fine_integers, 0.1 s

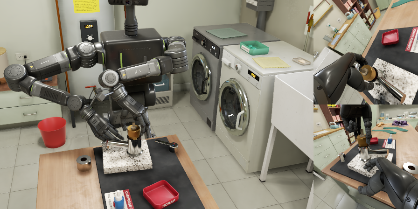R 363 -146 58, -4 67 -74, 100 9 4, 58, tips 15 11 124, 24 83 126, 6 84 125, -10 40 66, -21 39 60. L 477 -97 148, 0 0 -100, -58 -82 0, 61, tips 15 -8 124, 24 -84 125, 6 -84 125, -10 -41 66, -21 -39 59. Base. Camera 1572 -306 850, -85 24 -47, 27 96 0
36262,-14577,5775,-16910,-18823,-6942,5791,1498,1056,12441,2379,8330,12554,642,8363,12509,-999,4043,6615,-2137,3921,5958,47743,-9697,14808,29915,-9543,26,6111,1495,-828,12447,2354,-8433,12530,633,-8445,12546,-965,-4055,6562,-2117,-3899,5934,0,0,0

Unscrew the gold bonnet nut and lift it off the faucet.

36185,-14739,4755,-17090,-18578,-6534,5953,1505,1051,12442,2386,8287,12554,216,8564,12706,-1004,4043,6674,-2070,3928,5954,47845,-9654,14861,27218,-15621,-24,6139,1532,-798,12448,2352,-8437,12526,636,-8451,12550,-965,-4055,6524,-2136,-3937,5911,1,-2,2
